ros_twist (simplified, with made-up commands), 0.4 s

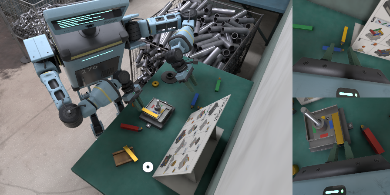R 397 113 64, 50 25 -83, 45 -89 1, 20. L 474 403 150, 55 33 -76, 52 -85 1, 42. Base. Camera 1042 -206 1003, -56 31 -76, 49 87 -1

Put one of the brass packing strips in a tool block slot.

right_twist: {linear: {x: -0.002, y: 0.001, z: -0.017}, angular: {x: 0.00, y: 0.00, z: 0.00}}
right_gripper: {position: 0.000}
left_twist: {linear: {x: 0.000, y: 0.000, z: 0.000}, angular: {x: 0.00, y: 0.00, z: 0.00}}
left_gripper: {position: 0.042}
cmd_vel: {linear: {x: 0.000, y: 0.000}, angular: {z: 0.000}}
